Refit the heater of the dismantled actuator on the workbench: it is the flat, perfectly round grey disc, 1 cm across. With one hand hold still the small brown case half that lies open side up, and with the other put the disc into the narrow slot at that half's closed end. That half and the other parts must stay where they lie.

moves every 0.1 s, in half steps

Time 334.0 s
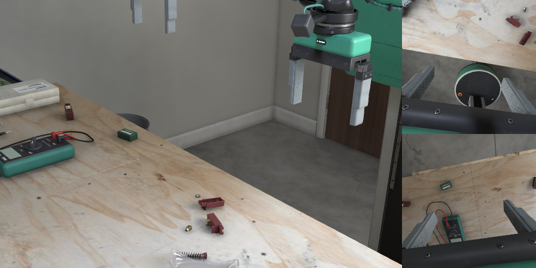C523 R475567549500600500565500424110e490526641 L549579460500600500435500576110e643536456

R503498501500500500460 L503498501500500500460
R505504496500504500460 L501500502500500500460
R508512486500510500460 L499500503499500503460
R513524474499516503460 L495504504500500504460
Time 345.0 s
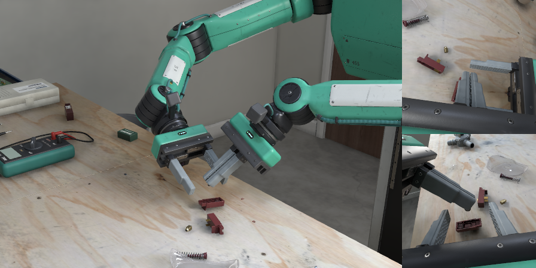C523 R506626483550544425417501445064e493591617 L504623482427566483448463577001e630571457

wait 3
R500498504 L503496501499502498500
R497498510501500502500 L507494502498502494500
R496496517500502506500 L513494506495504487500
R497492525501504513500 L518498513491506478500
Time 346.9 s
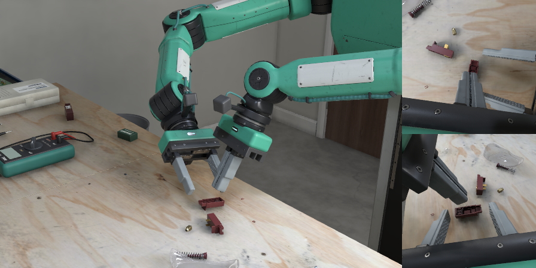C523 R506631488537552423415485449064e489585622 L508628485459588476450500586001e615558463

R512514491 L498516505
R510512492 L500514504
R507512495 L499510503
R504506499 L500506500499502503500
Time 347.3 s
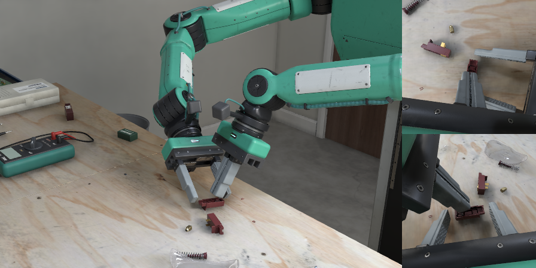C523 R507634486536553423415485450064e490586620 L508632486458587476450500586001e614560464

L501502502
R503498501
hold
hold
R503498501501500502497
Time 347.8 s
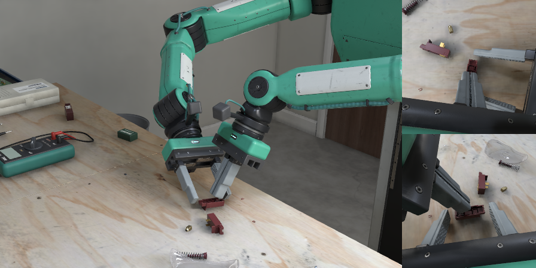C523 R507635486536553423415485450064e490586620 L508632486457587476450499587001e615560464

hold
hold
R503498501500500500497
hold
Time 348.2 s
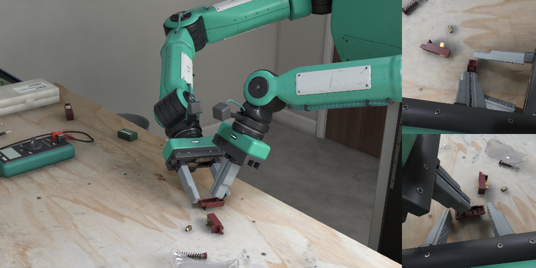C523 R507635486535553423415484450058e490585620 L508632486457587476450499587001e615560464

R503498501500500500497
hold
R501498502500500500497
hold
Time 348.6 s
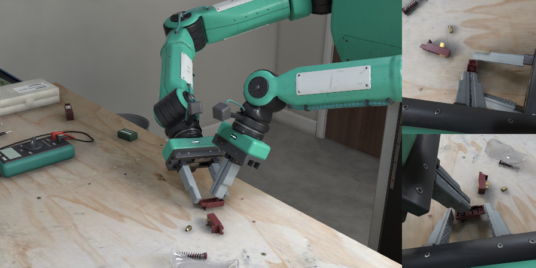C523 R507635486535553423415484450052e490586620 L508632486457587476450499587001e615560464

R503498501498500501497
hold
R503498501500500500497
hold
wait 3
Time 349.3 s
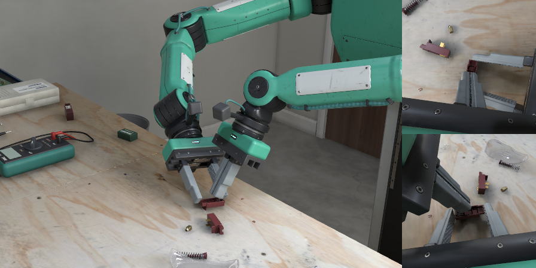C523 R507635486535553423415484450049e490586620 L508632486457587476450499587001e615560464

L503502501
L503504501
L503504501
L503502501
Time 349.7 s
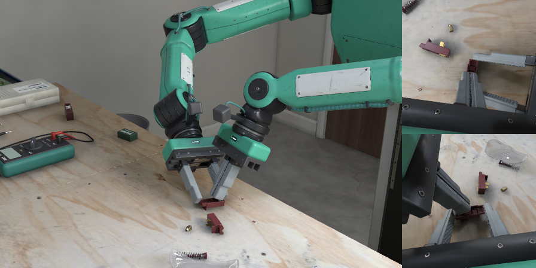C523 R507635486535553423415484450049e490586620 L508633486457587476450499587001e615561464

L502502499
hold
L502500499
L503500501
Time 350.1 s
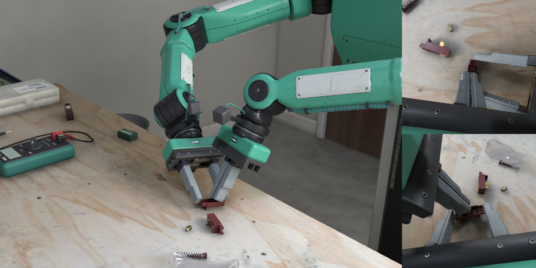C523 R507635486535553423415484450049e490586620 L508634486457587476450499587001e615561464

L503502501
hold
hold
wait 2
L503500501500500500510
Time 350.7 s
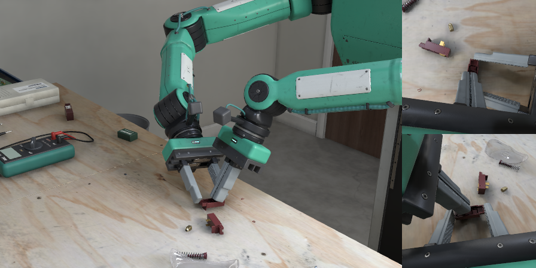C523 R507635486535553423415484450049e490586620 L508634486457587476450499587003e615562464

L503500501500500500508
hold
hold
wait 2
R501498502500500500515 L503492501
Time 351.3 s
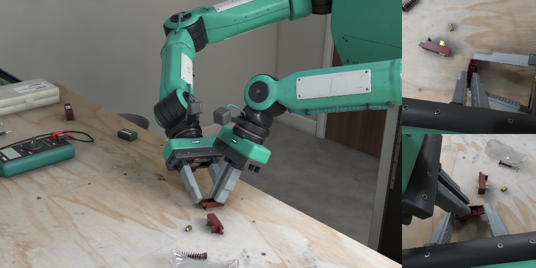C523 R507635486535553423415484450051e490586620 L508634486457587476450499587008e615562464

L504482500
L508470499
R503496501 L513460499
R502492506 L520450497
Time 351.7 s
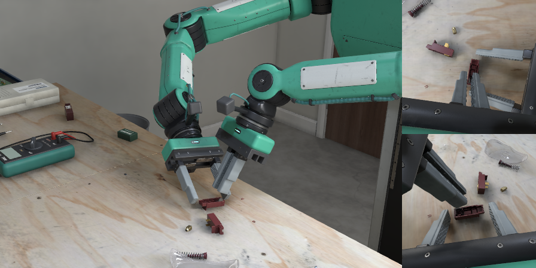C523 R507635486536553423415484450064e490586620 L510627485457587476450499587008e617559463

R500486511 L525442493
R496478517 L531440491
R491468523 L531444491
R487458528 L526456490
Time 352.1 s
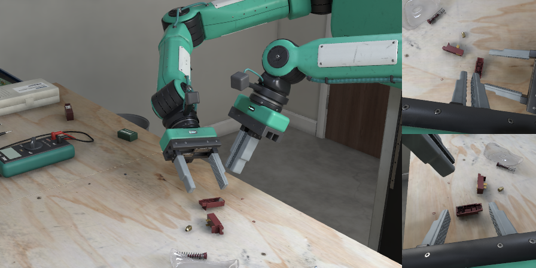C523 R505630490535553423415484450064e489583624 L516616483457587476450499587008e623552460

R489450532 L517470494
R487448533 L509486496
R488448530 L503494501
R492458524
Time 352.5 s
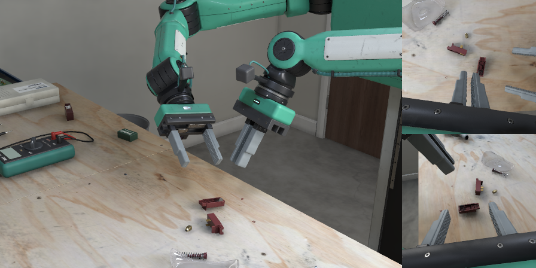C523 R502619496535553423415484450064e486577631 L517613482457587476450499587008e626551459

R496470517
L503498501
R501494502
hold
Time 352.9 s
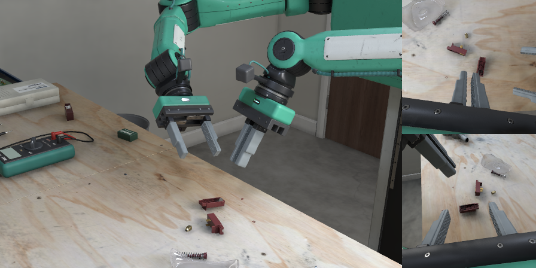C523 R502617497535553423415484450064e485575633 L517613482457587476450499587008e626551459

hold
hold
hold
hold
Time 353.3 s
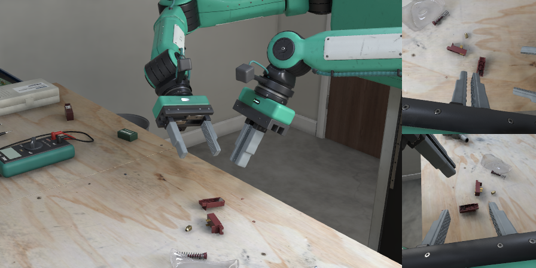C523 R502617497535553423415484450064e485575633 L517613482457587476450499587008e626551459

hold
hold
hold
hold
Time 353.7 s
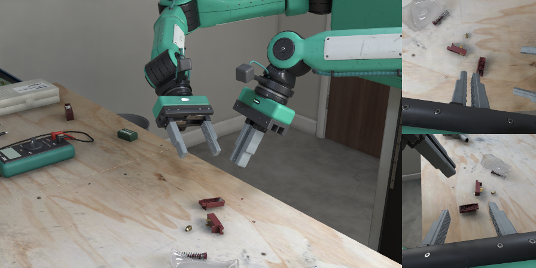C523 R502617497535553423415484450064e485575633 L517613482457587476450499587008e626551459

done
